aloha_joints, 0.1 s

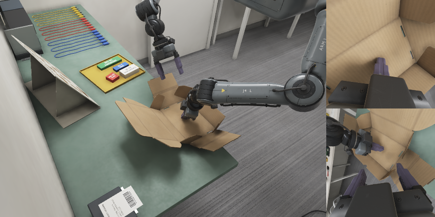R joints 38 49 -58 111 -65 -5 95, 378 -105 997, -6 59 -80, 60 -62 -50, 81. L joints 44 27 -83 87 -51 -22 90, 380 20 838, -1 -38 -92, -64 -71 30, 0. Torso joints 572. Base. Camera 891 580 1622, -41 -59 -70, -84 54 3
[0.760, 0.476, -1.452, 1.514, -0.882, -0.392, 1.568, 0.00, 0.672, 0.858, -1.014, 1.931, -1.140, -0.092, 1.664, 0.86, 0.572, 0.000, 0.000, 0.000]

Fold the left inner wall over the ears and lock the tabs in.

[0.752, 0.474, -1.460, 1.500, -0.862, -0.399, 1.554, 0.00, 0.743, 0.804, -1.057, 1.861, -1.202, -0.110, 1.524, 0.99, 0.571, 0.000, 0.000, 0.000]
